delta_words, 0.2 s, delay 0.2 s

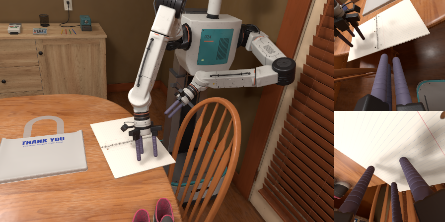R -28 752 929, 15 94 -31, -42 34 84, 69. L 63 702 1198, -66 58 -47, -44 21 87, 16. Camera 1534, 4 50 87, 100 -8 0

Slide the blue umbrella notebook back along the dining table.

R right 4 down 7 near 56 tipnear 2 cw 4 tipright 1 open 1 L down 1 near 2 tipaway 0
